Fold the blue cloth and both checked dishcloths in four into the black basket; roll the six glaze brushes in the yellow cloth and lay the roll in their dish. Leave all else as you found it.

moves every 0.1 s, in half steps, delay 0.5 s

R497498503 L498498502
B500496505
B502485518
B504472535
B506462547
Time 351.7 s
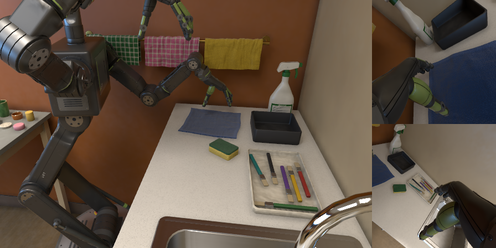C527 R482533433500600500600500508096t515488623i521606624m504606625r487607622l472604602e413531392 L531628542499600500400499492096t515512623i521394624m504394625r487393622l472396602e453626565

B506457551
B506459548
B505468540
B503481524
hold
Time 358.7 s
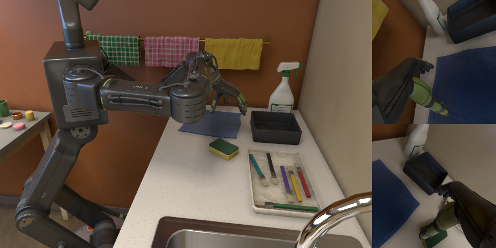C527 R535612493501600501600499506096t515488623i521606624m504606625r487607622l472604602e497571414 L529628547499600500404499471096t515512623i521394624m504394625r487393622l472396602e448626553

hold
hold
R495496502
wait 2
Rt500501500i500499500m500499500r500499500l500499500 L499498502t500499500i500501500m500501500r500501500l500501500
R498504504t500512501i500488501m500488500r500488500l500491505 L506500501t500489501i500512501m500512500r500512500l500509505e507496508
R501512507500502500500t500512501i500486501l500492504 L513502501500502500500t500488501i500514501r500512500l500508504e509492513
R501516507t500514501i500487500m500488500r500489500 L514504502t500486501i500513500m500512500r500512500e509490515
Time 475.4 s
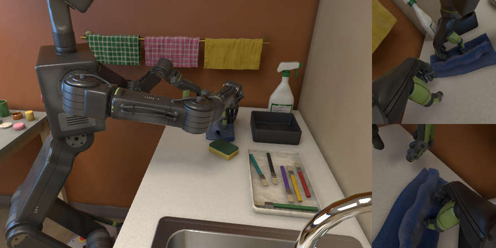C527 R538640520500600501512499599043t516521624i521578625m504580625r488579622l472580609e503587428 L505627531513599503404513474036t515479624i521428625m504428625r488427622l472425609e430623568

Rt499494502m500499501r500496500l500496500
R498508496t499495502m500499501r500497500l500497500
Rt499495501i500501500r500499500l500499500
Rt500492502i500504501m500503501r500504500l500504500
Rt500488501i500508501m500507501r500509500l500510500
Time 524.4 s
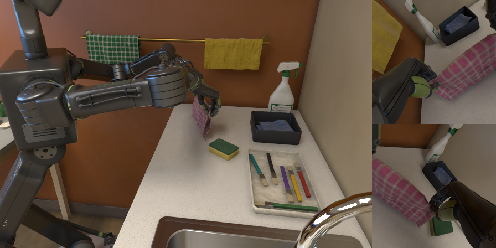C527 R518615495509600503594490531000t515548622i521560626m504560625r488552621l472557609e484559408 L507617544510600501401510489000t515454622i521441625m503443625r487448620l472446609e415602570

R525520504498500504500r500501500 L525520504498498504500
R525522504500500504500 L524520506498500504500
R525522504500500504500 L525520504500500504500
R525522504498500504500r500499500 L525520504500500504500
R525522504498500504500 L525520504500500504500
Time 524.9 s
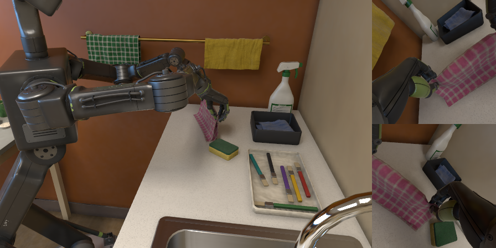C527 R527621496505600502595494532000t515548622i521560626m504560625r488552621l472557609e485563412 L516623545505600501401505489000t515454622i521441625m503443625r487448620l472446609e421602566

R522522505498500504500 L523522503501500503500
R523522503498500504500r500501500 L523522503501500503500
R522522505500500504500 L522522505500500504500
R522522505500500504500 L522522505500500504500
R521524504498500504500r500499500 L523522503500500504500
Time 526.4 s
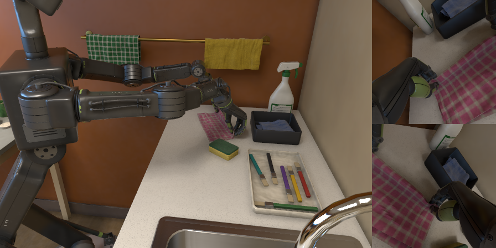C527 R544638500495600499595505532000t515548622i521560626m504560625r488553621l472557609e483576427 L533640549495600500401495488000t515454622i521441626m503443625r487448620l472446609e435597550

R504498502t501478503i500508500m500507501r500510500l499510500 L505496498t500520502i500492500m500490500r500488500l500488500
R502498501t500483502r500508500l500506500 L504498497m500493500l500490500
Rt500493500i500503500 Lr500494500
Rt500498500l501501500
L496496500500500500500
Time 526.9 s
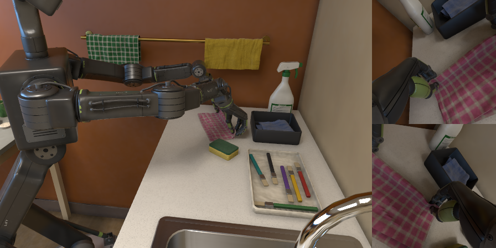C527 R545638501495600499595505532000t515546622i521560625m504561624r487558621l472561609e483576428 L534640549495600500401495488000t515456622i521441625m504441625r487442621l473442609e436596549

hold
L496496498
hold
hold
R497496496
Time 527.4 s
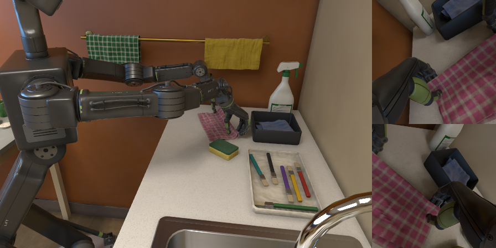C527 R546638501495600499595505532026t515526624i521568625m504567625r487568621l472569609e483577429 L535640549495600500401495488026t515474624i521433625m504432625r487432621l473430609e437595547

R496494495 L495496497
hold
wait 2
R496464500t500498500i500502501m500503500r500502500l500503500 L496468495t500502500i500498500m500498500r500498500l500497500
R496432500t500494500i500506501m500506500r500506500l500506500e499464502 L495438493t500507500i500493500m500494500r500493500l500493500e504486497
R496432498500496500500t500484500i500516500m500516500r500516500l500514500 L493426492502498496500t500512500i500488500m500488500r500488500l500489500e506470510
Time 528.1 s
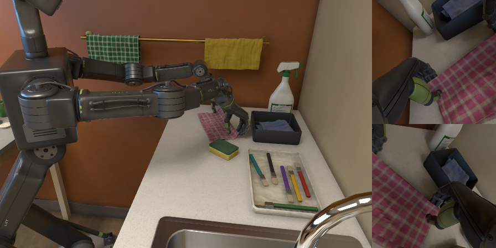C527 R546638501495600499595505532026t515526624i521568625m504567625r487568621l473570609e483577429 L535640549495600500401495488027t515474624i521433625m504432625r487432621l473430609e437595547

R495454497500490500500m500514500r500513500 L491432486501496494500i500490500l500491500
R493468496501482498500t500490500r500510500 L492430485501494489500r500494500l500494500
R488480496501474498500l500505500 L490436481503490486500
R484484496503470499500 L487436477505488482500
R478486495504470497500 L485436472505488482500
R471488496502472496500 L484438469504488484500
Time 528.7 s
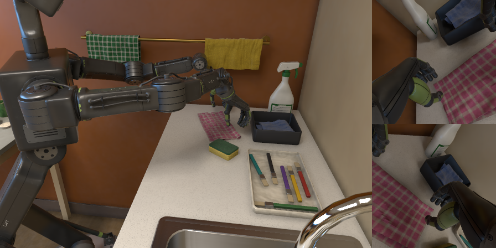C527 R546628501495600498594505533041t515519625i521575626m504575626r487575622l473577610e483570428 L534630548495600500401495488040t515480624i521426625m504426625r487425621l473423609e437592549

R469490495501472498500 L483438467504490484500
R468490497503470499500 L482438466505490482500
R466492496503470499500 L482438466505488482500
R466494496501470498500 L482438466505488482500
R468494497501472498500 L481438463505490482500
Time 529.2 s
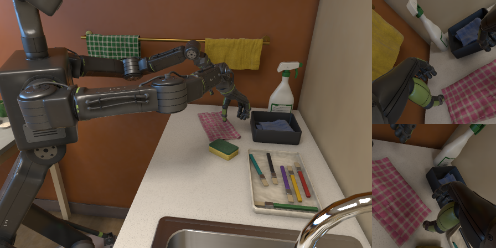C527 R542622500497600499584503554060t515509625i521584625m504584626r487585622l473588610e484569420 L533612543510599503403510479051t515486624i521420625m504420625r487419621l473417609e434591555

R469496495501472498500 L480440465504490484500
R471496496501470498500 L482440466506488485500e514476487
R472498497502470501500 L483440468507488486500e514472487
R472498497502470501500 L483440468507490486500
R472498497500470500500e502506496 L483440468506492488500
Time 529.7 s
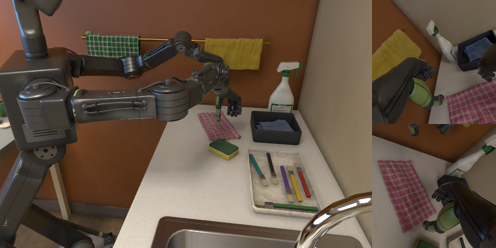C527 R534620500499600499565501576060t515509625i521584625m504584626r487585622l473588610e485570412 L529595534526596510409527469051t515486624i521420625m504420625r487419621l473417609e434589555

R474498498500470500500 L480440469506492488500
R474500498500470500500 L480440469506492488500
R472502497500470500500 L480442469508490488500
R472498497500470500500 L478440468507490486500
R472502497500470500500 L478440468507490486500
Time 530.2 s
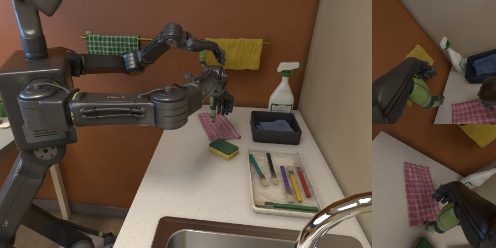C527 R527620499500600500542500591060t515509625i521584625m504584626r487585622l473588610e485573407 L525579525538590518418543462051t515486624i521420625m504420625r487419621l473417609e437583552

R474502498500470500500 L478440468506490488500
R473502500500472500500 L478442468508492488500
R473504500500472500500 L478442468508492488500
R474506498500472500500 L479446471506490488500
R482502500500482500500 L487466482e502472483
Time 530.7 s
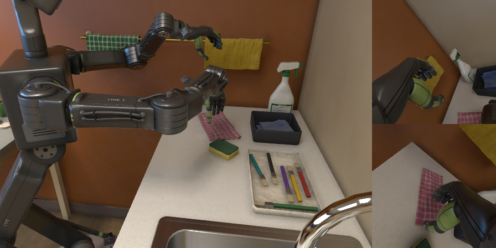C527 R520621498500600500514500599060t515509625i521584625m504584626r487585622l473588610e485575406 L521562517547584528427555459051t515486624i521420625m504420625r487419621l473417609e441575546

Re501498507 L494488495e498488499
L496498503500500500500
hold
hold
hold
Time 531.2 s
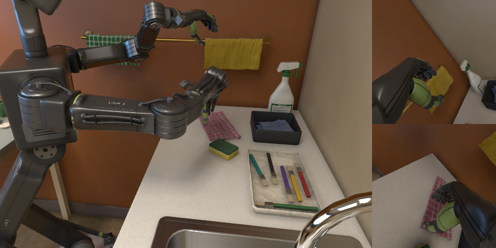C527 R513622498500600500486500599060t515509625i521584625m504584626r487585622l473588610e485579407 L516546509554575538438566457051t515486624i521420625m504420625r487419621l473417609e444565538

L496498503
hold
hold
hold
B503501501
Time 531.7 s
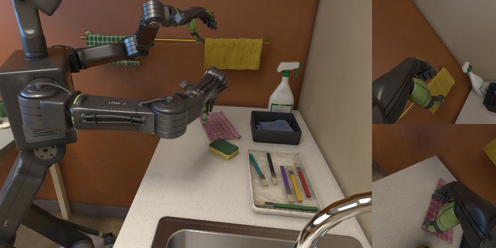C527 R513622498500600500483500599060t515509625i521584625m504584626r487585622l473588610e485578407 L516545508554575539439567457051t515486624i521420625m504420625r487419621l473417609e444563537

R497498501 B512505505
B525511509
R504502509499500502500 B534516513
B538517514
B536516513
B529513511
